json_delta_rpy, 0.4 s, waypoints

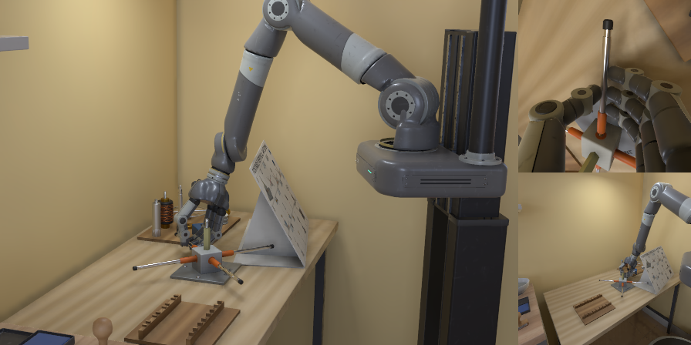R 576 -206 50, 39 18 -90, -82 -38 -43, 3, tips 0 -16 175, 30 12 177, 0 11 178, -30 12 177. Base. Camera 546 1617 656, -8 -97 -22, -100 8 2

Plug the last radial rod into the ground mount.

{"arm": {"position": {"x": -5.1, "y": 9.5, "z": -0.5}, "rotation": {"roll": 0.2, "pitch": 0.0, "yaw": -0.3}, "grip": 0.00, "thumb": {"thumb_x": 0.0, "thumb_y": 26.5, "thumb_z": -13.5}, "index": {"index_x": 0.0, "index_y": -15.1, "index_z": -6.8}, "middle": {"middle_x": 0.0, "middle_y": -16.4, "middle_z": -7.4}, "ring": {"ring_x": 0.0, "ring_y": -15.1, "ring_z": -6.6}}, "base": {"forward": -0.1, "left": 0.0, "turn_left": 0.0}}
